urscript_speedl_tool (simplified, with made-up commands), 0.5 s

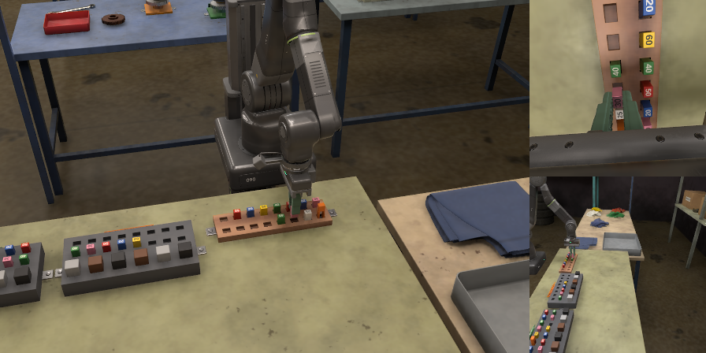R 72 910 1095, 0 100 0, -22 0 97, 12. Base. Camera 971, 0 60 80, 100 0 0

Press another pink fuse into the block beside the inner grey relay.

speedl(in_tool([0.147, -0.012, -0.047, 0.00, 0.00, 0.00]), a=5)
rq_move(255)
set_base([0.000, 0.000, 0.000])
